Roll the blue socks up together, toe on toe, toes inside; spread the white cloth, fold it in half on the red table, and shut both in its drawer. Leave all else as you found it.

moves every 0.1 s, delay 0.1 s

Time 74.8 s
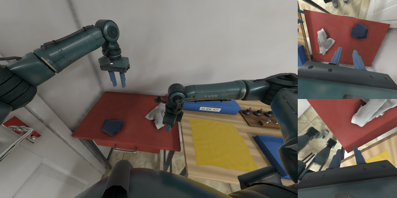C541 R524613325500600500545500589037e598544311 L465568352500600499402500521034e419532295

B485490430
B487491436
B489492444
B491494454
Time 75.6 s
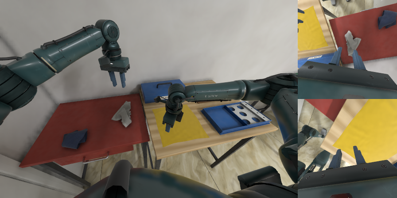C541 R524613325499600500545500589037e597545311 L465568352500600500402500521034e419532295

hold
R500500500
hold
hold
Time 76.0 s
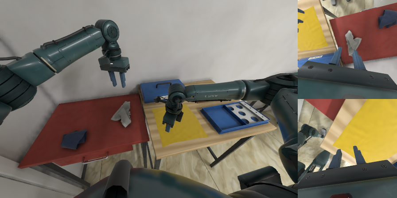C541 R524613325500600500545500589037e598544311 L465568352500600500402500521034e419532295

hold
R480505509503503504500 L485509495501492500500
R459510518506505507500 L470517490503484501500
R449512522507506508500 L462521489503481501500
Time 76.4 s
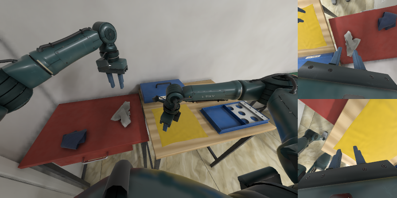C541 R518614327496600503548499588037e595545312 L460570350500600501401500513034e416533294

R449511522507506509500 L463520489503481500500
R451511522507506509500 L465520488503481500500
R451511522507506509500 L465520488503481501500
R450511522508506509500e466511509 L464520488503481501500e470509479
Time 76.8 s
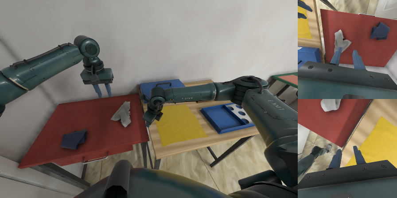C541 R497619336485598513555497583037e581551319 L445579345498600506401499485034e400539287

R451512522508506510500e465512507 L464520488503481501500e472508477
R451511522507507510500 L464520488503481501500e473509475
R451511522507507509500 L464520488503481500500
R451510523508506509500 L464520488503481500500
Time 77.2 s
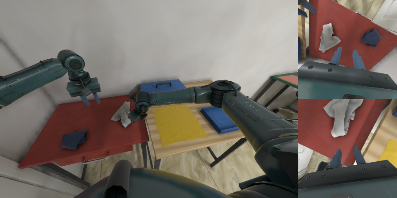C541 R476624345473593525564497577037e566557322 L430588340495599509409499458034e388544277

R451511522508506509500 L463520488502481501500
R452511523508506509500 L464520488502482501500
R453510522507506509500 L465520488503482501500
R456509521507506509500 L467518489503483501500
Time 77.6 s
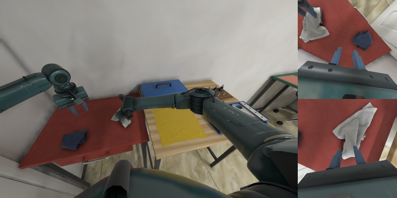C541 R455629355465586537570498571037e549564321 L414597335491599511425501434034e380549267

R461508518506505508500 L471515490503485500500
R474505513505504505500 L480511493502490500500
R485503507503502503500 L489506496501494501500
R494501503 L496502499
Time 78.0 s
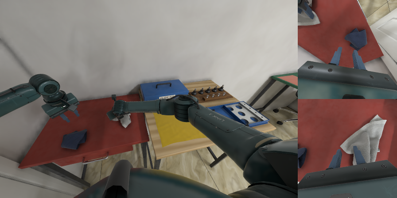C541 R441632361460580546575500566037e534569317 L403603331489599513439503421034e375551258

hold
hold
hold
R494510504
R487520508
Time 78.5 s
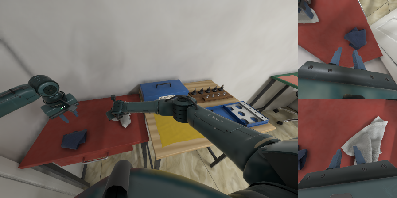C541 R440632361459579546575500566037e532569316 L403603331488598513440503420034e374551257

R483525508
R484523507501501500500
R491518504
R496513502
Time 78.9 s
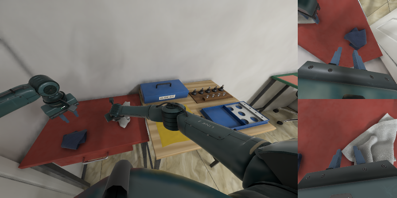C541 R434641365460579547576500565037e520573309 L403603331488598513439503420034e374551257

R500510500499500500497
R501509500499500500496
R501509500498500500508
hold
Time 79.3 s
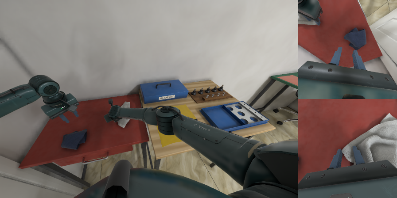C541 R432643366460578549576498565033e517574307 L403603332488598513439503421034e374552258

hold
hold
R500507499
R500506499498500501490
R500506499498500501490
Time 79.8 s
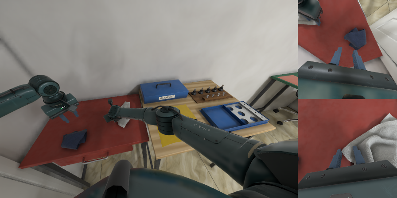C541 R432643366461578548576498565036e517574307 L403603331488598513439503421034e374552258

R500506499498499501490
R499506497498499501490
R500507497498500501490
R500507497497500500491
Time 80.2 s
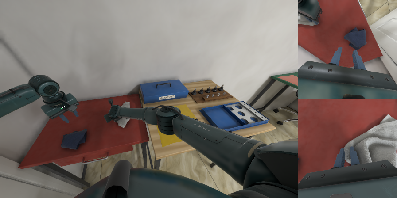C541 R432643366460578549576498565016e517574307 L403603331488598513439503420034e374551258

R500507497497500500492
hold
hold
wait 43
R506500485
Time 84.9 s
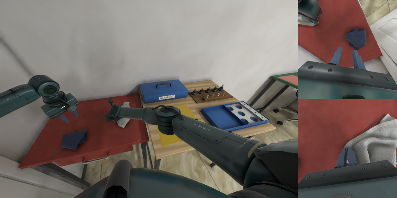C541 R432643366460578548576499565007e517574307 L403603331488598513439503421034e374551258

R513494474
R519490469497498500495
R519487467497497499500
R520489465497494498500e533492515
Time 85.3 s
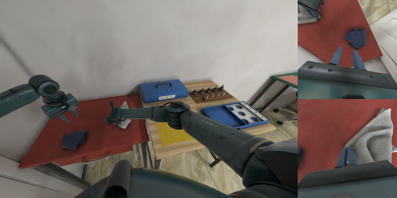C541 R437640357459579546575500566006e529573313 L403603331488598513439503421034e374551257

R521492463496491496500 Le499496500
R523494462495489495500
R523493461495488494500
R524494461495488494500
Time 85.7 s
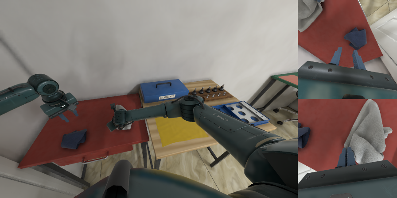C541 R446636342459583537567500574003e541569318 L403602331488598513439503421034e374550257

R524494461495487494500
R524494461495487494500
R523494461495487494500e517488505
R517496472496491495500
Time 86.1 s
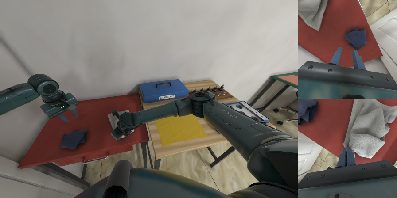C541 R456633326460588524552500585003e551566320 L403603331488598513439503421034e374550257

R508498488
hold
hold
R500500500500499500500
